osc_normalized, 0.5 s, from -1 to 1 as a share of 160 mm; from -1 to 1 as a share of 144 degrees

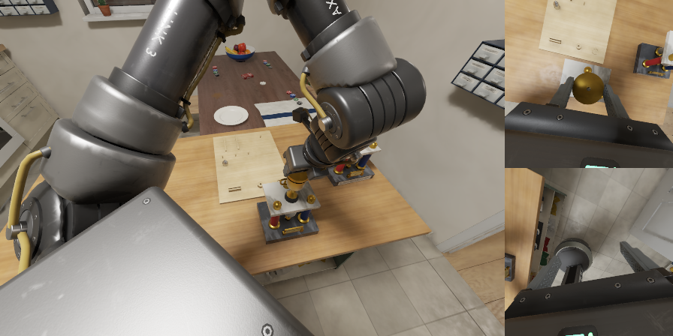R 527 -352 265, 0 0 -100, 0 -100 0, 110. L 436 176 269, 27 34 -90, 79 -61 0, 55. Base. Head 41 48. Camera 110 51 638, 51 44 -74, 65 -76 0

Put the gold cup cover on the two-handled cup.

[0.000, 0.000, 0.000, 0.000, 0.000, 0.000, -1.00, -0.004, 0.000, -0.029, 0.000, 0.000, 0.000, 0.12, 0.000, 0.000, 0.000, 0.000, 0.000]
